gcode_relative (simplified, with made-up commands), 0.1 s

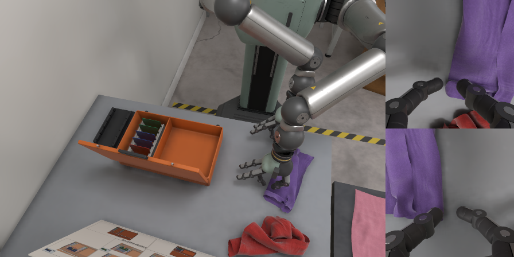R 485 118 39, 35 -7 -93, -13 -99 3, 16, tips 0 -17 145, 23 103 129, 0 16 147, -23 99 132. L 666 103 38, 23 -6 -97, 11 99 -3, 16, tips 0 18 145, 23 -103 129, 0 -16 147, -23 -99 132. Base. Camera 1040 26 896, -51 -23 -83, -29 95 -9

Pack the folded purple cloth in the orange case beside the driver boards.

T1 G91 G1 X-0.7 Y0.4 Z-2.5 A0.2 B0.2 C-0.2 S15.7
T2 G91 G1 X-1.4 Y-1.4 Z-2.5 A-0.1 B-0.3 C-1.0 S16.0
